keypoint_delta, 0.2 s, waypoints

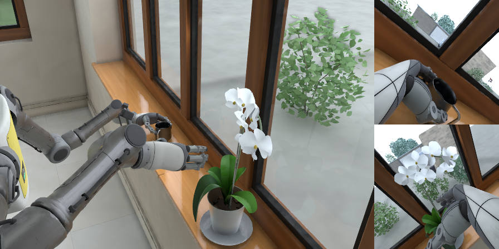R -17 536 790, 21 46 86, 96 9 -28, 104, tips 9 -10 133, 25 112 135, 7 113 135, -11 113 131. L -118 885 1463, 65 24 -72, -74 0 -67, 66, tips 12 -9 134, 25 -90 135, 6 -94 135, -11 -93 131. Camera 1617, 0 51 86, 100 0 0

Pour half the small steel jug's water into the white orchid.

R500500500499500500499500500 L502468494511500510488500490t501476497i499513499m500507499r500504500
